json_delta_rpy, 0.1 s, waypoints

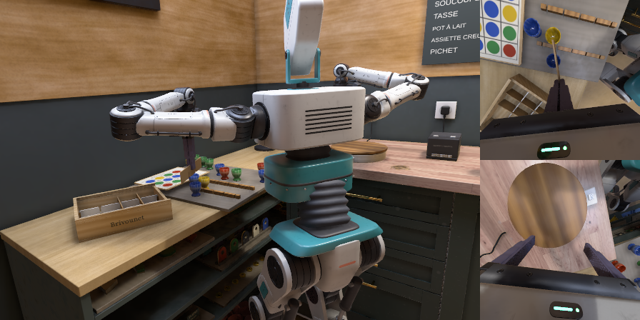R 338 -384 213, 0 0 -100, 0 100 0, 128. L 316 330 150, 1 -1 -100, -59 -80 1, 2. Base. Camera -813 595 457, 90 -37 -25, -39 -92 -5

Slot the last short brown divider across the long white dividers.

{"right": {"position": {"x": -0.6, "y": -0.4, "z": 0.0}, "rotation": {"roll": -0.1, "pitch": 0.0, "yaw": 0.0}}, "left": {"position": {"x": 7.4, "y": 104.2, "z": 1.4}, "rotation": {"roll": 0.7, "pitch": 0.0, "yaw": 12.0}, "grip": 0.00}, "base": {"forward": 0.3, "left": -0.1, "turn_left": 0.0}}
